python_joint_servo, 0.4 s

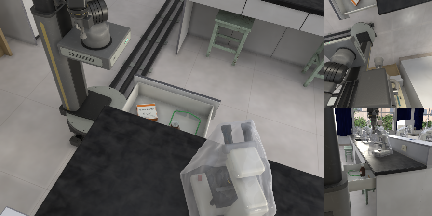R joints 38 -10 -25 111 -4 78 -62, 191 -306 499, 0 0 -100, 0 -100 0, 40. Torso joints 435. Camera 649 -979 1094, -12 61 -78, 95 30 9
arm.servo_j([0.665, -0.175, -0.440, 1.937, -0.076, 1.364, -1.084])
arm.gripper.move(0.040)
torso.move(0.435)

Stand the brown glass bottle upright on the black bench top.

arm.servo_j([0.650, -0.157, -0.425, 1.946, -0.061, 1.333, -1.056])
